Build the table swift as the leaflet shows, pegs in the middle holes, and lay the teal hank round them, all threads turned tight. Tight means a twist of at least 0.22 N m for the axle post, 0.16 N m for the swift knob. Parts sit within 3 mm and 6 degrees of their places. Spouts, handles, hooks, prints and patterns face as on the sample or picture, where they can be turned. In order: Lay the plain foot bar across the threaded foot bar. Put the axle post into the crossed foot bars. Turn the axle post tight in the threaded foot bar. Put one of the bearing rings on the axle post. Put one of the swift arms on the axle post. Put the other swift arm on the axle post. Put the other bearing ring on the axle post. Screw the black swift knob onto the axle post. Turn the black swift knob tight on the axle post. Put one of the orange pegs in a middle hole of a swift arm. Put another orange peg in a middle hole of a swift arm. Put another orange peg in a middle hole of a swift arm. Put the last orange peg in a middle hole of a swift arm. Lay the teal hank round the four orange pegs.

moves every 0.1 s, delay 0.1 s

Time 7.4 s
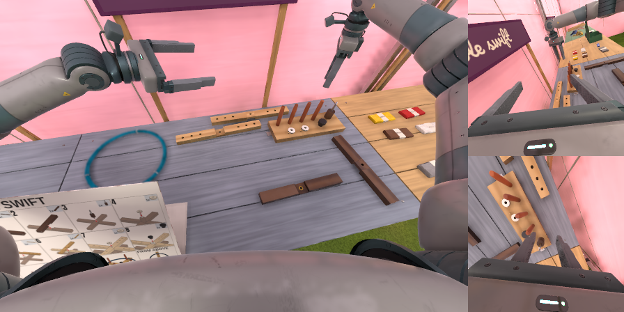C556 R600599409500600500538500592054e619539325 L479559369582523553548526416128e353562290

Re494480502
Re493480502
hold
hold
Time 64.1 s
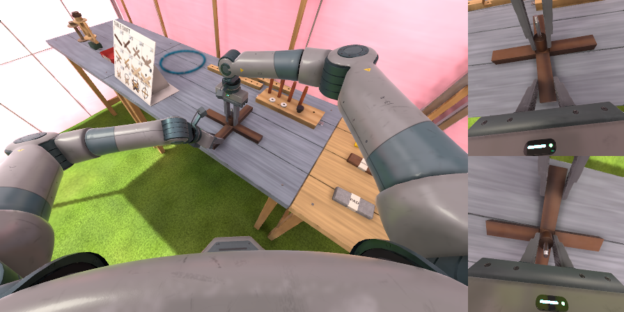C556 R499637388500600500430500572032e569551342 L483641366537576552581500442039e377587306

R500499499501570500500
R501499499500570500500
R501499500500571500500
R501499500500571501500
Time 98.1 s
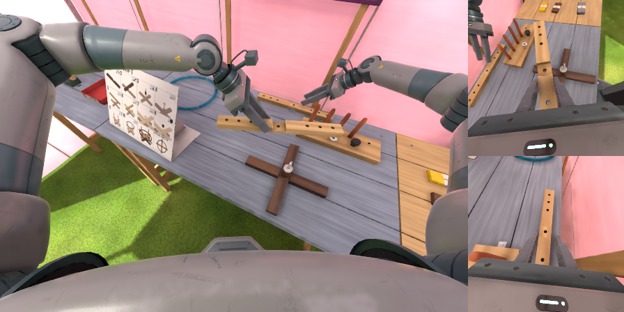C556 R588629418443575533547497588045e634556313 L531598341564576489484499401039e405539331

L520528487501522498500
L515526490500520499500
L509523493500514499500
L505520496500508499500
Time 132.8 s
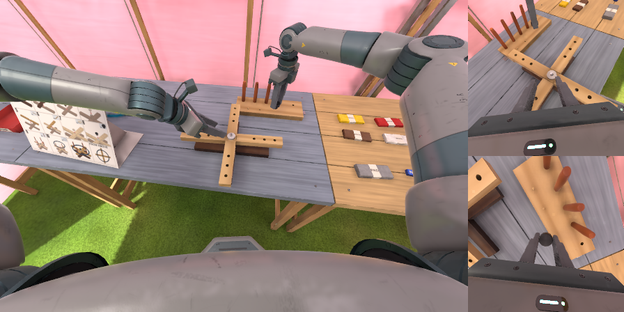C556 R547622399500600501566499575034e603544334 L486609350556576534552500415050e369532308

R480490479499479500500 L471496506500520500500
R480491480500480500500 L472496507500519501500e485493483
R481491480500480500500 L473497506501518501500
R479490479500479500500 L471497505500520501500
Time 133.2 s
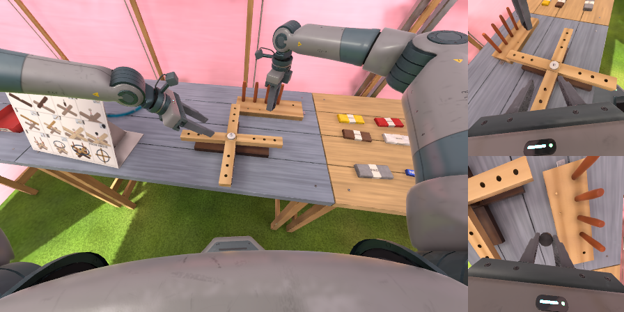C556 R541619392501600500547499588034e603542334 L476608353561576521533500405068e364528301

R478489478500477500500 L469498503500522500500
R476488477499476500500 L468499503500524500500
R476488476499476500500 L469502502500524500500
R476488476499476501500 L476508501500521500500
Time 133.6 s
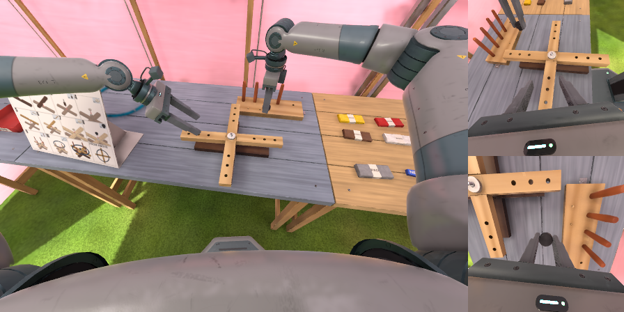C556 R534615385501600500522500597034e602540334 L466608355564576506508500400068e359537298

R476488476500476501500 L483513500500518500500
R477489476500475501500 L491517498500513500500
R477489475500475500500 L497516498501508501500
R477488475499475500500 L499511498
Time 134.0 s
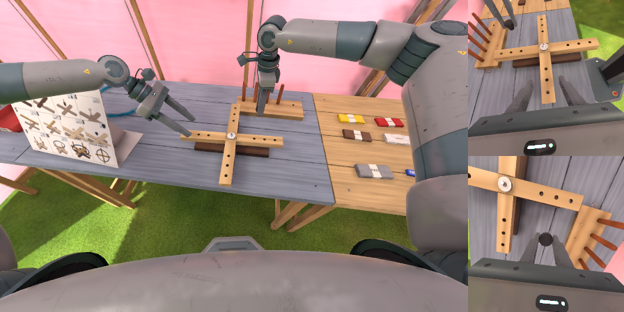C556 R526612378500600500495500600034e600539335 L461613355565576494492500400068e359543299

R476488476499476500500e487493504
R476488476500476500500e486492504
R476488476500476500500 L501500499500500500500
R477489476500475500500
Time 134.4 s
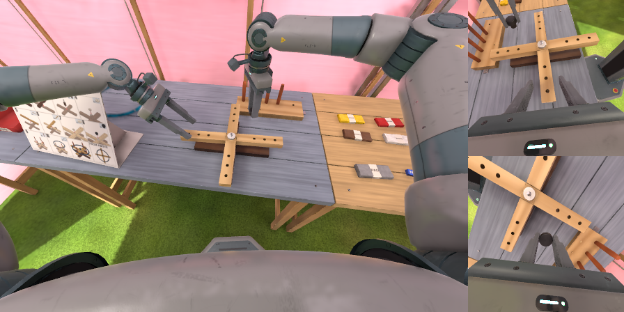C556 R518608371500600500468500595034e596536336 L461614355564577494491500400068e360543299

R477488476499475500500
R476489476500475500500
R476490475500476500500
R476492475500476500500
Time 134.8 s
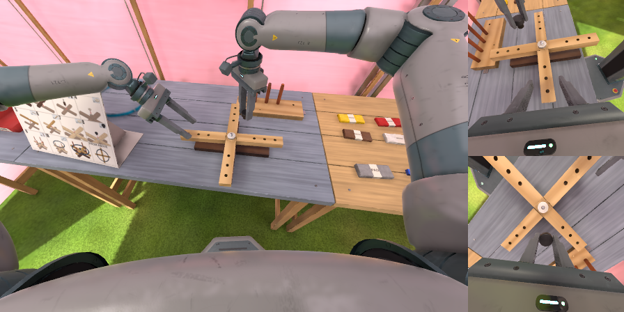C556 R510605363500600500443500582034e591534337 L461614355564576494491500400068e360543299

R477496476499477500500
R482502481499479500500
R486509485499482501500
R493514491500488501500
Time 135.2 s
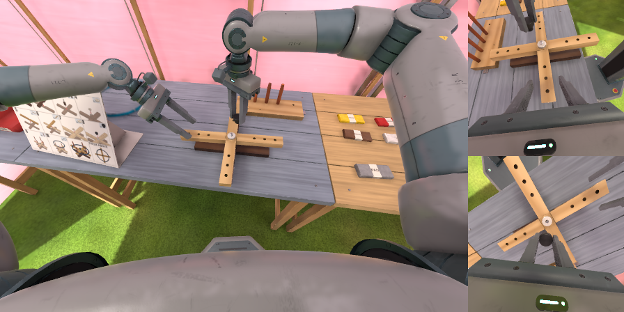C556 R504605357501600500426501568034e587534338 L461614355564576494491500400068e360543299

R497515495500493501500
R499511497
hold
hold
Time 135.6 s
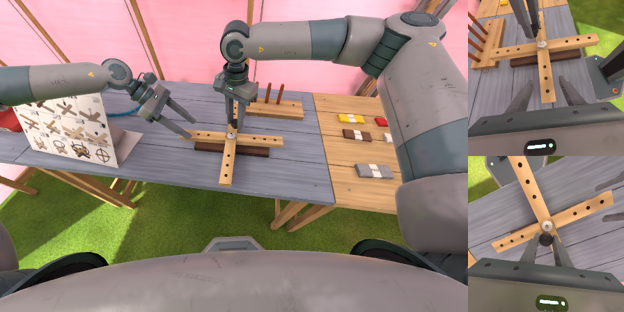C556 R502609356500600500421500561034e586537339 L461614355564576494491500400068e360543299

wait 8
R502499499
R502499500
L502498500
hold
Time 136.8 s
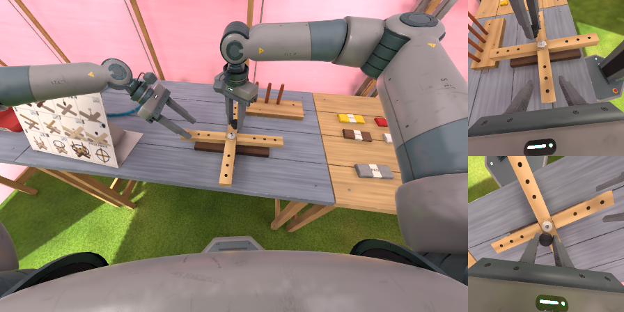C556 R502609356500600500421500561034e586537339 L461614355564576494491500400068e360543299

hold
L501499499
hold
R501499498 L501502498
R498500495 L503510498e504504505
R496500492 L506520498e506508507
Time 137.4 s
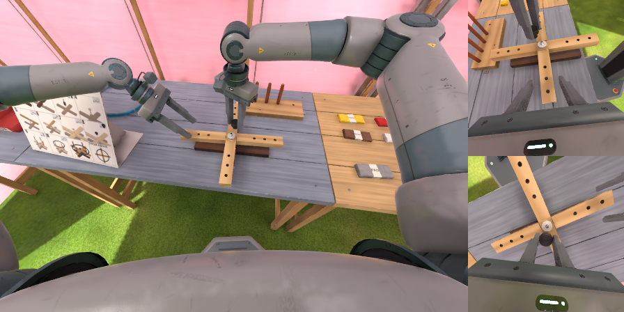C556 R502609356500600500421500561034e586537339 L462614355564576494491500400068e360543300

R493501489e491498502 L509531498e510513510
R493501489e491500502 L511539498
R493500490e491499502 L512541498
R495502491 L511540497
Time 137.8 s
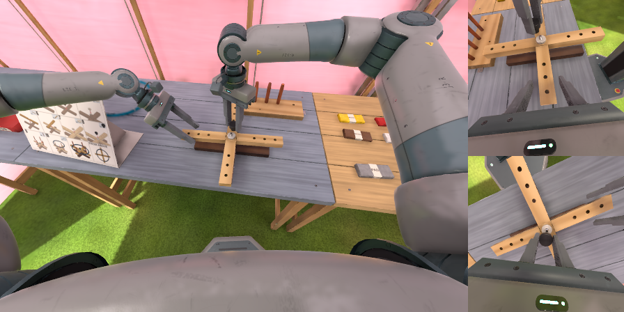C556 R500610353500600500421500561034e584537340 L464625355564576494490500400068e362548303

R497503494 L510534498
R499503496 L508527498
R500504498 L507523498
R501505498 L505519498
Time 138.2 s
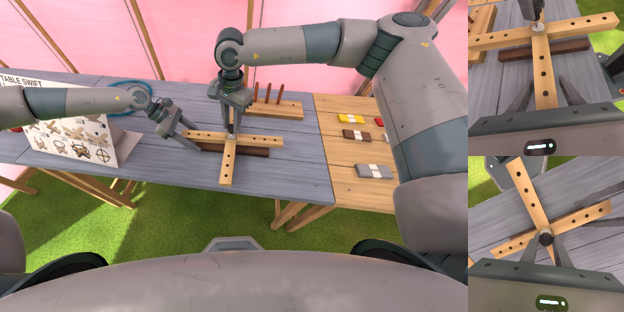C556 R499611351500600500421500561034e583538340 L467636354564576494490500400068e365554305

R501506498 L504513498
R501507499
R501506499
R501505499
